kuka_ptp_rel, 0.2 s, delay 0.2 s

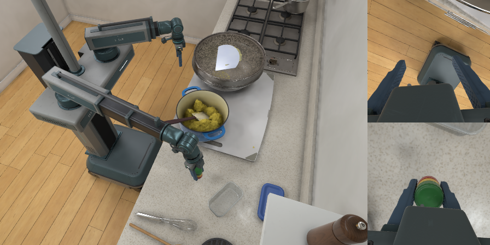R joints 10 128 128 -1 -78 5, 743 -301 1003, 20 -5 -98, -26 -97 0, 39. L joints 30 6 2 0 -90 0, 403 377 998, 0 0 -100, 51 -86 0, 80. Torso joints 747. Camera 860 -708 2044, -22 52 -83, 94 33 -4

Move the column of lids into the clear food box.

R: PTP_REL {A1 0.61, A2 22.6, A3 22.6, A4 -0.45, A5 -0.13, A6 2.10}
R: GRIP(29.0)
